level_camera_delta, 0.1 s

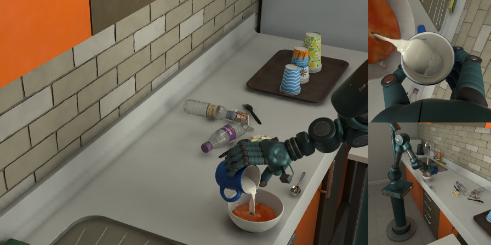R 152 913 1360, -88 47 -2, -46 -88 -13, 70, tips 0 -48 144, 35 36 146, 12 41 146, -12 40 147, -35 32 146. Camera 1042, 0 49 87, 100 -1 0

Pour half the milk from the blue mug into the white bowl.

R500499499501499501485t500526496i500491499m500487498r500487498l500495499
